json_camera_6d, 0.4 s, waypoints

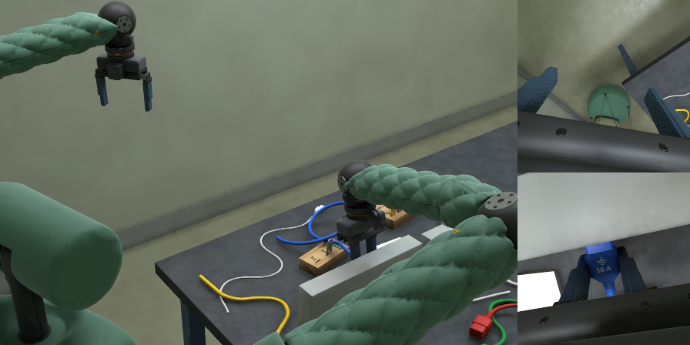R 244 211 1581, 12 94 32, -82 28 -50, 33. L -329 -172 1697, 1 88 48, 96 14 -26, 110. Camera 1013, -1 -87 -48
{"right": {"position": [0.244, 0.211, 1.581], "rotation": [0.561, 0.201, -0.803, -0.819, 0.278, -0.502], "gripper": 0.033}, "left": {"position": [-0.329, -0.172, 1.697], "rotation": [0.294, -0.464, 0.835, 0.956, 0.136, -0.261], "gripper": 0.110}}

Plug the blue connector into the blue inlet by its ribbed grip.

{"right": {"position": [0.251, 0.215, 1.573], "rotation": [0.560, 0.194, -0.806, -0.819, 0.278, -0.502], "gripper": 0.024}, "left": {"position": [-0.330, -0.172, 1.698], "rotation": [0.294, -0.463, 0.836, 0.956, 0.135, -0.261], "gripper": 0.110}}
